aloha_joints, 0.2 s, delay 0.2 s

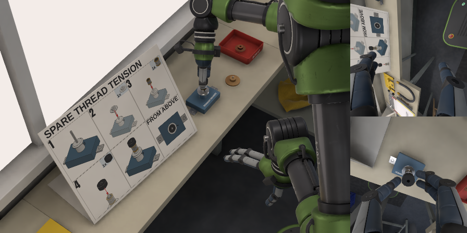R joints -11 23 57 36 -96 64, 552 -68 98, 1 -1 -100, 58 -81 1, 30, tips 0 -24 145, 12 23 146, -12 23 146. L joints -42 -53 135 3 -85 41, 200 184 188, 57 0 -82, -82 0 -57, 126, tips 0 75 145, 12 -74 147, -12 -74 147. Torso joints 812. Base. Camera -194 878 1349, 44 -48 -76, -76 -65 -2
[-0.731, -0.929, 2.350, 0.055, -1.481, 0.724, 1.00, 0.000, 0.075, 0.145, 0.012, -0.074, 0.147, -0.012, -0.074, 0.147, -0.190, 0.398, 0.994, 0.620, -1.683, 1.115, 0.24, 0.000, -0.024, 0.145, 0.012, 0.023, 0.146, -0.012, 0.023, 0.146, 0.812, 0.000, 0.000, 0.000]

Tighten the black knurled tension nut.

[-0.733, -0.930, 2.350, 0.055, -1.480, 0.726, 1.00, 0.000, 0.075, 0.145, 0.012, -0.074, 0.147, -0.012, -0.074, 0.147, -0.293, 0.593, 0.672, 0.125, -1.950, 0.193, 0.24, 0.000, -0.024, 0.145, 0.012, 0.023, 0.146, -0.012, 0.023, 0.146, 0.812, 0.000, 0.000, 0.000]
